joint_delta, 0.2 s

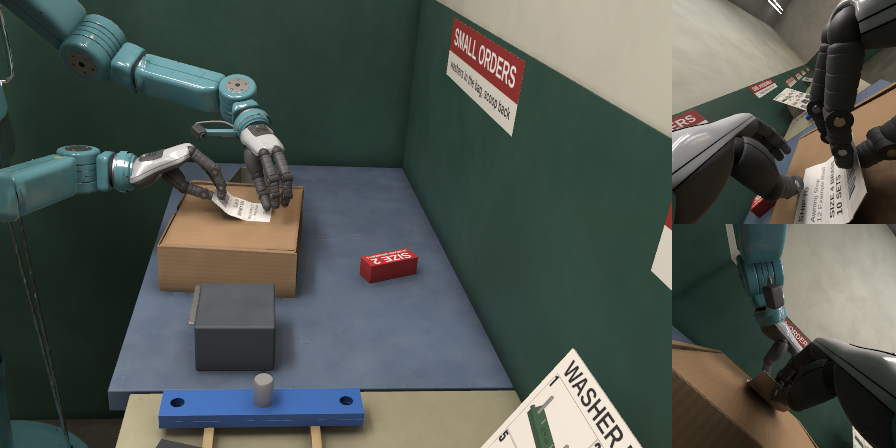R joints 14 0 -64 78 -83 -73 97, 459 -2 114, 78 -15 -61, 60 -11 79, 0, tips 15 39 124, 21 51 125, 4 50 125. L joints 45 6 -42 51 94 -48 -79, 545 -42 111, 14 -45 -88, -23 85 -47, 35, tips 16 -22 124, 21 -72 125, 4 -72 125. Torso joints 378. Base. Camera 372 -1062 561, 24 87 -42, 97 -24 7

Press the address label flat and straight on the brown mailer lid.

Rt501508498i500496498m500498498 L501491506477506499478501t500500500i500500500m500500500 B500500500
